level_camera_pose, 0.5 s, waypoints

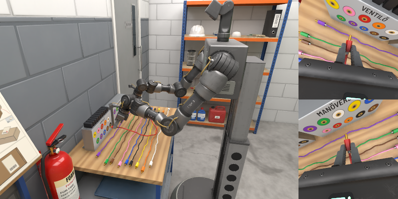R -149 635 1349, -44 88 18, 40 1 92, 15. L -222 634 1031, -47 88 3, 5 0 100, 15. Base. Camera 771, 0 40 92, 100 0 0
R463659587456588518540501592015 L444658508453588503505500600015 B500500500

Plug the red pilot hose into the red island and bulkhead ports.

R452675585454588511524500597000 L435662514454588510521500598000
